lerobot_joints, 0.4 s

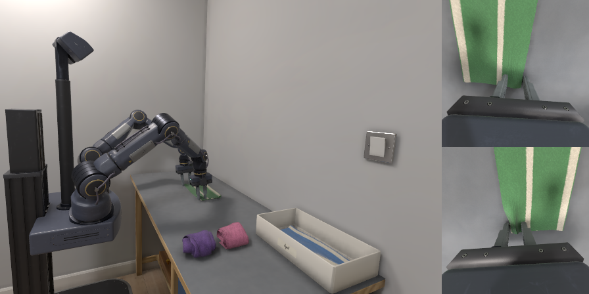R joints -14 57 7 74 -34 55 -50, 578 -42 774, 10 0 -100, 99 -2 10, 25. L joints 8 48 13 79 -37 54 -70, 585 219 775, 10 0 -100, -100 2 -10, 33. Torso joints 409. Base. Camera 65 -1225 1231, 46 88 -14, 89 -46 4
{"right_j1.pos": -13.9, "right_j2.pos": 57.2, "right_j3.pos": 7.5, "right_j4.pos": 73.7, "right_j5.pos": -33.9, "right_j6.pos": 55.0, "right_j7.pos": -50.5, "right_grip.pos": 23, "left_j1.pos": 8.2, "left_j2.pos": 48.4, "left_j3.pos": 12.8, "left_j4.pos": 78.7, "left_j5.pos": -37.4, "left_j6.pos": 53.7, "left_j7.pos": -69.6, "left_grip.pos": 30, "t1.pos": 409.1, "forward.pos": 0.0, "left.pos": 0.0, "turn_left.pos": 0.0}

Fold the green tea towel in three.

{"right_j1.pos": -13.5, "right_j2.pos": 58.5, "right_j3.pos": 7.6, "right_j4.pos": 71.3, "right_j5.pos": -33.7, "right_j6.pos": 56.0, "right_j7.pos": -51.5, "right_grip.pos": 0, "left_j1.pos": 8.1, "left_j2.pos": 49.7, "left_j3.pos": 12.9, "left_j4.pos": 76.4, "left_j5.pos": -37.1, "left_j6.pos": 54.7, "left_j7.pos": -70.3, "left_grip.pos": 0, "t1.pos": 408.8, "forward.pos": 0.0, "left.pos": 0.1, "turn_left.pos": 0.0}
